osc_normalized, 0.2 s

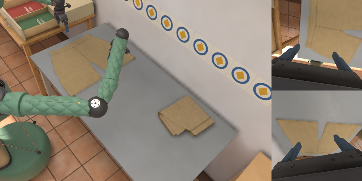R 851 -269 231, -8 30 -95, -94 -35 -4, 110. L 702 152 264, 0 0 -100, 0 -100 0, 110. Base. Camera 103 -1229 1389, 45 42 -79, 76 -65 9

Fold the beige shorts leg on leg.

[0.055, 0.124, 0.035, -0.129, -0.040, 0.029, -1.00, 0.000, 0.000, 0.000, 0.000, 0.000, 0.000, -1.00, 0.000, 0.000, 0.000]
